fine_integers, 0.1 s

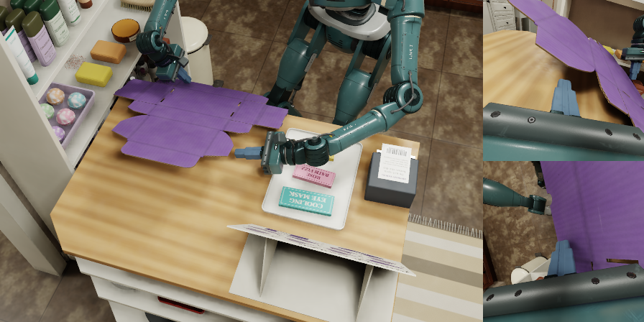R 491 -239 810, -37 22 -90, 89 38 -27, 0. L 655 124 890, 47 -85 -23, -87 -49 -1, 0. Base. Camera 1270 705 2051, -42 -39 -82, -64 77 -4
49089,-23947,81012,-15428,-22161,485,0,65484,12447,88979,17836,-10566,14122,0,0,0,0

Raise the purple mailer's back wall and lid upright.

49141,-23968,80983,-15448,-22168,467,0,67078,9698,88692,17175,-10191,14688,0,-3,0,-2
